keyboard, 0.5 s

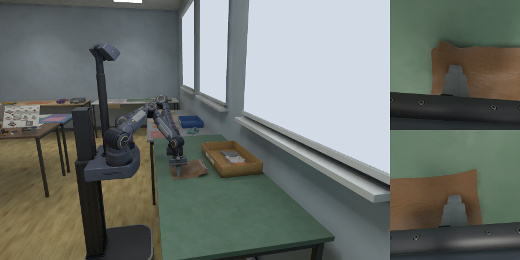R -111 675 1439, 0 100 0, -98 0 -20, 0. L -152 675 1630, 0 100 0, 98 0 20, 0. Base. Camera 688, 0 25 97, 100 0 0

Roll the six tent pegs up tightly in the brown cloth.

R> a22 s5 L> a22 s4
